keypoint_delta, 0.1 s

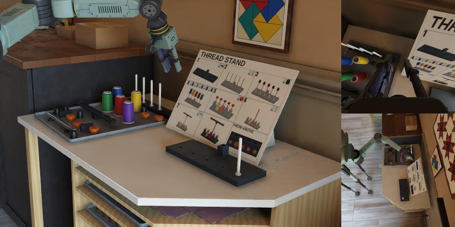R 16 325 1595, 31 87 39, 78 0 -62, 30. Base. Camera 538, 1 30 95, 100 -2 0

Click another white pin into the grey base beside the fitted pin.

R482508547498499502499499503 B500500500
